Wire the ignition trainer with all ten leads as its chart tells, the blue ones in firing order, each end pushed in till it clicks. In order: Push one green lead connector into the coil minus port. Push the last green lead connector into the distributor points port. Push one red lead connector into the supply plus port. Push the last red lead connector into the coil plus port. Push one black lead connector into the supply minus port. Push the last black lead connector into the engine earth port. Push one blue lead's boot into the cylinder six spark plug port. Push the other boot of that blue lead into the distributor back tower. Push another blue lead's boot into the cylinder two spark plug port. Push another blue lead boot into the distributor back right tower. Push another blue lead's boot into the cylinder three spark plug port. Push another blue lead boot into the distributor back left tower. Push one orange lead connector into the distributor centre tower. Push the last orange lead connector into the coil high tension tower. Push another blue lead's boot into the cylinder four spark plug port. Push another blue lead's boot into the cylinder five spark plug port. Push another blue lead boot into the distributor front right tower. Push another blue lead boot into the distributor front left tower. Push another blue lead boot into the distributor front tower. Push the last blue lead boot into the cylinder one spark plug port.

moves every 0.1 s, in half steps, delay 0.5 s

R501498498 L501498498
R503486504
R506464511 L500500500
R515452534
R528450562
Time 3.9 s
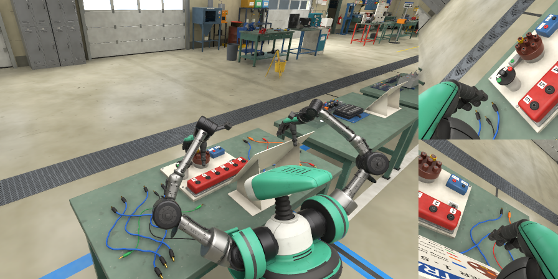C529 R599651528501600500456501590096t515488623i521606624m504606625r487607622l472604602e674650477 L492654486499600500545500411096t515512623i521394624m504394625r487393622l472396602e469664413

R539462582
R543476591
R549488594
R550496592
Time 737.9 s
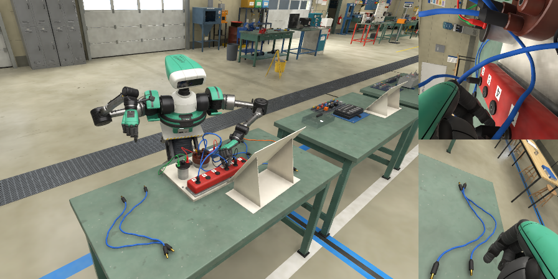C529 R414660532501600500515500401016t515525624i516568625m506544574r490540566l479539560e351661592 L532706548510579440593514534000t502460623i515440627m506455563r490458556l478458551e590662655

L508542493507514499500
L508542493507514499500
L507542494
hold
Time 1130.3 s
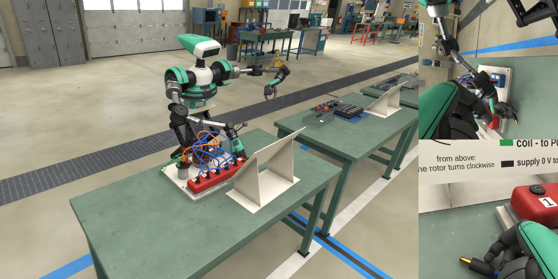C529 R564728600548588503505500400015t515526624i515569625m506543574r490540566l479539560e460660610 L610655677506582444599500511016t515475624i515431625m506457574r490460566l479461559e598631776

R501508494501504498500
R501510494501504498500
R499500502500498500500
hold
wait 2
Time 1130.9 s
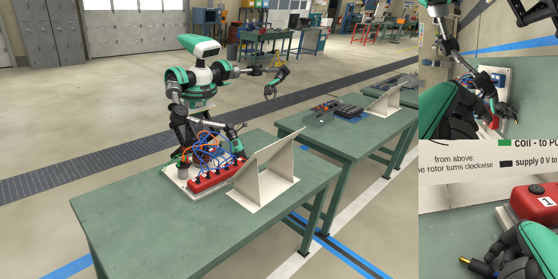C529 R564728600548587501504500400015t515526624i515569625m506543574r490540566l479539559e460661610 L610655677506582444599500511016t515475624i515431625m506457574r490460566l479461559e598631776

Rl501501501
hold
hold
hold
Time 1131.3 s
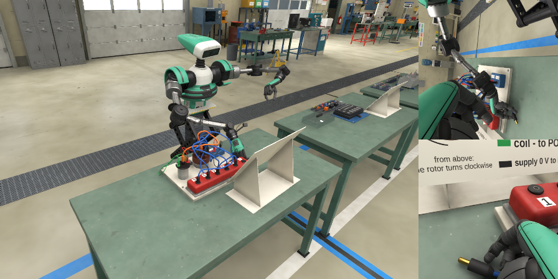C529 R564728600548588501504499400015t515526624i515569625m506543574r490540566l479539560e460661610 L610655677506582444599500511016t515475624i515431625m506457574r490460566l479461559e598631776

hold
Rl499500500
hold
R494494499
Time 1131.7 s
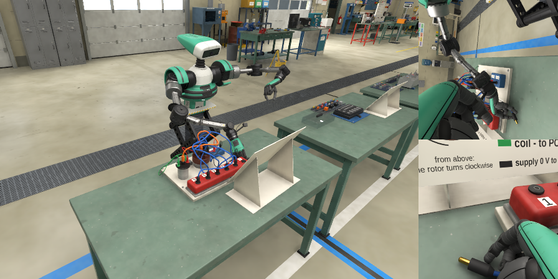C529 R565728600548588501504499400015t515526624i515569625m506543574r490540566l480539560e460661610 L610655677506582444599500511016t515475624i515431625m506457574r490460566l479461559e598631776

R487478500
R483468499
R482464500
R484474501
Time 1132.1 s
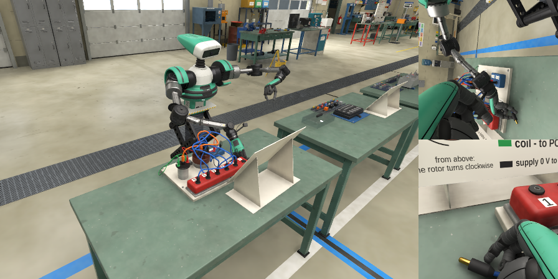C529 R564728600548588501504499400015t515526624i515569625m506543574r490540566l479539560e460661610 L610655677506582444599500511016t515475624i515431625m506457574r490460566l479461559e598631776

R493488501
hold
R502498501
hold
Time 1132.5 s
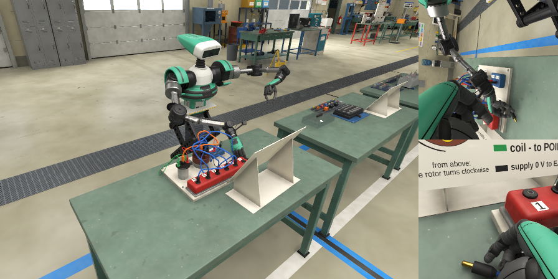C529 R562724600548588501504500400015t515526624i515569625m506543574r490540566l479539560e457660609 L610655677506582444599500511016t515475624i515431625m506457574r490460566l479461559e598631776

hold
hold
hold
hold
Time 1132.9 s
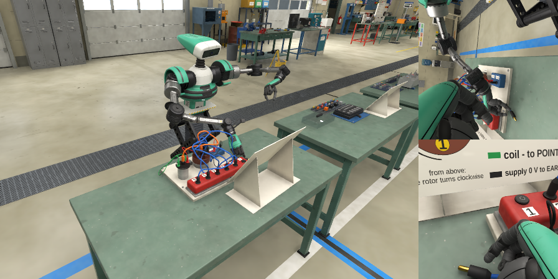C529 R560721600549587502504500400015t515526624i515569625m506543574r490540566l479539560e455658608 L610655677506582444599500511016t515475624i515431625m506457574r490460566l479461559e598631776

hold
hold
hold
hold
R500500500
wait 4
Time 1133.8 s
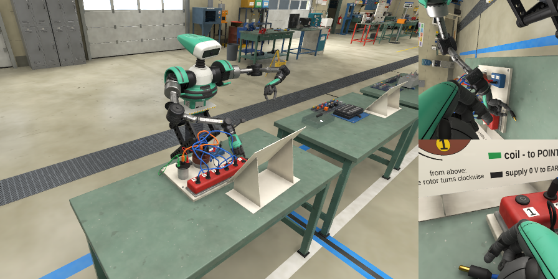C529 R560721600549587502504500400015t515526624i515569625m506543574r490540566l479539560e455658608 L610655677506582444599500511016t515475624i515431625m506457574r490460566l479461559e598631776

R500500500501500503500
R504502497499498513500
R508504493498496523500
R509506491497494530500e541480502
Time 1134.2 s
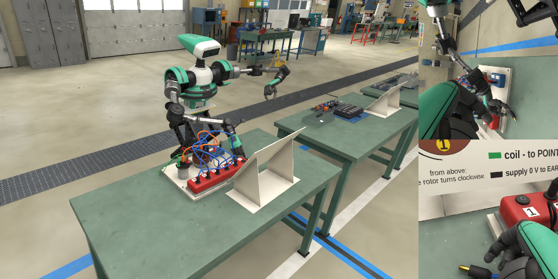C529 R560721600549587502504500400015t515526624i515569625m506543574r490540566l479539560e455658608 L610655677506582444599500511016t515475624i515431625m506457574r490460566l479461559e598631776

R508506493497494530500
R507506494497494525500
R506508496499496522500
R504508495499498517500
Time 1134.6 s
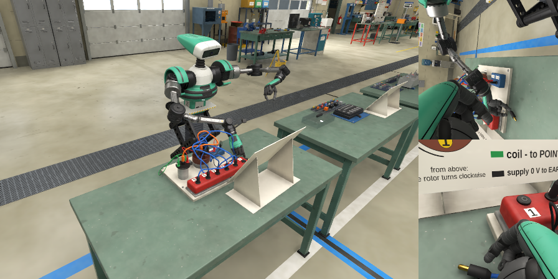C529 R561722599541591502505500400015t515526624i515569625m506543574r490540566l479539560e458657608 L610655677506582444599499511016t515475624i515431625m506457574r490460566l479461559e598631776

R504508497499498511500
R501508498
R498508499499500502500
R498510499
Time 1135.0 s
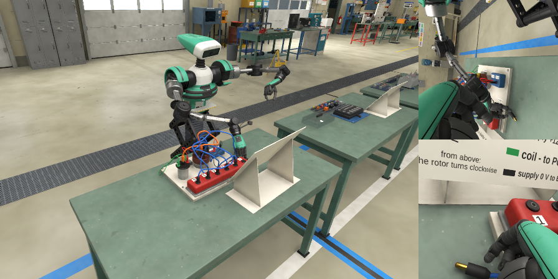C529 R562724598522597502509500400015t515526624i515569625m506543574r490540566l479539560e466655610 L610655677506582444599500511016t515475624i515431625m506457574r490460566l479461559e598631776

R500510500
R502508501
R502508501
R500508500
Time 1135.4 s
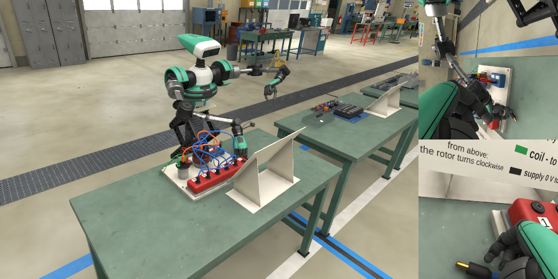C529 R562726597517598502510500401015t515526624i515569625m506543574r490540566l479539560e469655611 L610655677506582444599500511016t515475624i515431625m506457574r490460566l479461559e598631776

R500508500
R500506500
R500500500
hold
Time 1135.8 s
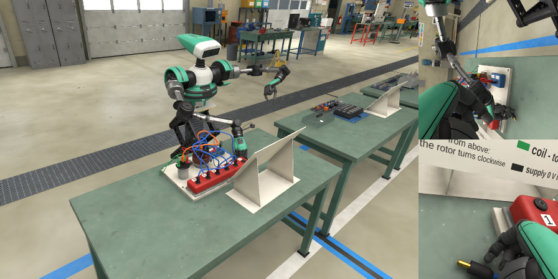C529 R562728597517599502510500401015t515526624i515569625m506543574r490540566l479539560e469656611 L610655677506582444599500511016t515475624i515431625m506457574r490460566l479461559e598631776

hold
hold
hold
hold
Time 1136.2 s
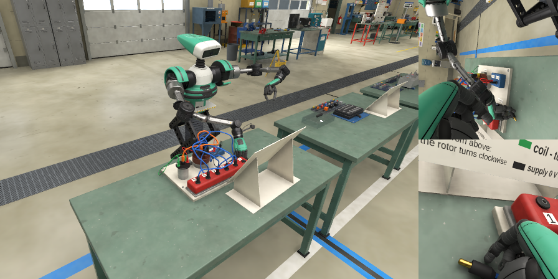C529 R562728597517599502510500401015t515526624i515569625m506543574r490540566l479539560e469656611 L610655677506582444599500511016t515475624i515431625m506457574r490460566l479461559e598631776

Ri500498500
R497500501t500504500i500495500
hold
R500500500i500494500
Rt500503500i501494500
Rt500503501i501494500
Ri501494500
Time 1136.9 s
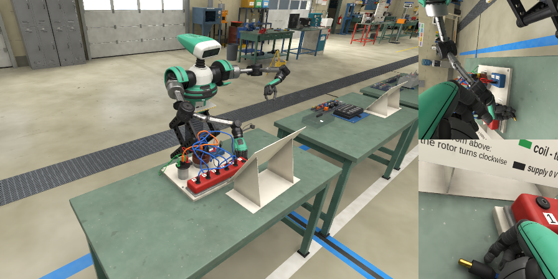C529 R562728597517599502510500401015t515526624i515568626m506543574r490540566l479539560e469656611 L610655677506582444599500511016t515475624i515431625m506457574r490460566l479461559e598631776

Rt500499500i500497500
Rt500507498i501491498m500500499l500500499
Rt501515496i502484495m500500497r500500497l500500497
Rt502520494i504480492l501500497
